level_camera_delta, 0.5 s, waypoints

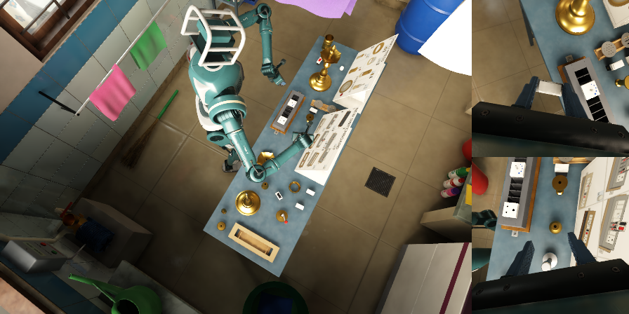R 278 1514 610, 9 87 49, 98 0 -18, 61. L 187 1524 984, 45 87 22, 44 0 -90, 44. Base. Camera 2437, -6 95 31, 100 6 0

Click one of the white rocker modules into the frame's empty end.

R503464437496565502500 L581542449500447500494 B500500500
